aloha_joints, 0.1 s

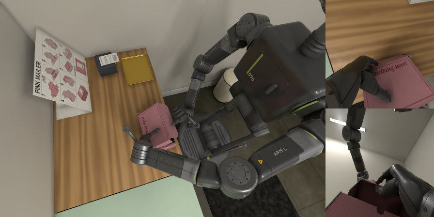R joints 15 19 -67 75 -139 -79 149, 397 -8 931, 88 41 22, -23 -2 97, 0, tips 15 38 124, 19 54 126, 6 45 63, -10 43 56, -22 42 51. L joints 83 13 -108 50 122 -65 50, 517 9 906, -65 -50 -57, -64 -3 76, 71, tips 15 11 123, 15 -106 124, 6 -43 74, -10 -40 66, -21 -39 59. Torso joints 359. Base. Camera 561 227 1665, -17 -40 -90, -96 29 6
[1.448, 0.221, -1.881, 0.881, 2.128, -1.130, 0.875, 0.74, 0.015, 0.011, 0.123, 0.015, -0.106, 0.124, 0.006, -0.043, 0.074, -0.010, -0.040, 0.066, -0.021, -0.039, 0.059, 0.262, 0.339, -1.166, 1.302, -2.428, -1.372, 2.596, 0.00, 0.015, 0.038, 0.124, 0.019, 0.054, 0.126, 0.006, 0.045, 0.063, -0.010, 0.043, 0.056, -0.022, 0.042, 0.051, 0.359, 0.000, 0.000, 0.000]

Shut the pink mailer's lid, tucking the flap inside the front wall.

[1.451, 0.230, -1.889, 0.915, 2.113, -1.113, 0.889, 0.70, 0.015, 0.011, 0.123, 0.014, -0.100, 0.125, 0.006, -0.043, 0.074, -0.010, -0.040, 0.066, -0.021, -0.039, 0.059, 0.229, 0.369, -1.154, 1.382, -2.364, -1.274, 2.566, 0.01, 0.015, 0.038, 0.123, 0.017, 0.053, 0.126, 0.006, 0.045, 0.063, -0.010, 0.042, 0.056, -0.021, 0.042, 0.051, 0.358, 0.000, 0.000, 0.000]
